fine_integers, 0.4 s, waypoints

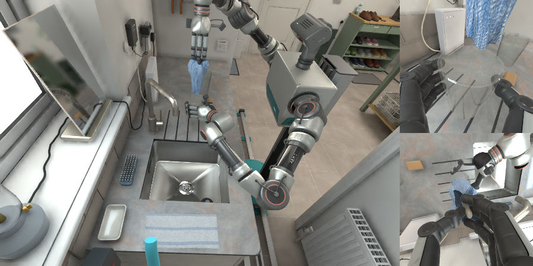R 548 75 411, 0 15 -99, 3 99 15, 4, tips 0 -10 144, 23 1 144, 0 12 147, -23 1 144. L 547 91 159, 51 -82 -26, -85 -53 0, 76, tips 0 51 145, 23 -42 146, 0 -42 146, -23 -41 146. Base. Camera 558 894 780, -4 -70 -71, -100 -2 7
54769,7480,41086,-497,-31278,-2390,416,0,-970,14438,2303,57,14421,0,1215,14725,-2303,58,14421,54745,9139,15925,18505,-10204,14116,7558,0,5104,14502,2303,-4232,14631,0,-4224,14632,-2303,-4140,14639,0,0,0

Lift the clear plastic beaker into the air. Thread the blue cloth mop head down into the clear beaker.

54915,8787,41020,-487,-31345,-2247,0,0,-176,14073,2303,47,14423,0,-62,14236,-2303,47,14423,54791,9177,15936,18502,-10209,14115,6091,0,3610,14454,2303,-3359,14556,0,-3348,14556,-2303,-3500,14666,1,-1,0
